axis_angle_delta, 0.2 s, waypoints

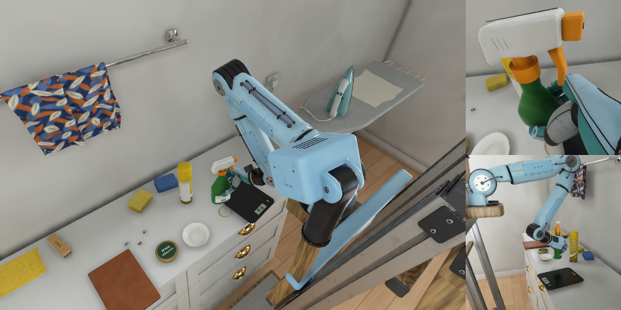R 557 -7 156, 20 68 -71, 96 -28 0, 45, tips 15 17 124, 20 77 125, 4 77 125, -13 76 122, -27 73 109. Camera -37 527 1137, 51 -50 -70, -65 -76 6

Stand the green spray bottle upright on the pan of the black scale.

position: -0.8 -7.2 -0.6; rotation: 0.00 0.01 -1.00 8.0; gripper: 3.0; thumb: 0.2 2.6 -0.6; index: 0.0 -1.4 -0.2; middle: 0.0 -0.8 -0.2; ring: 0.0 -0.3 -0.1; little: 0.0 0.0 0.0
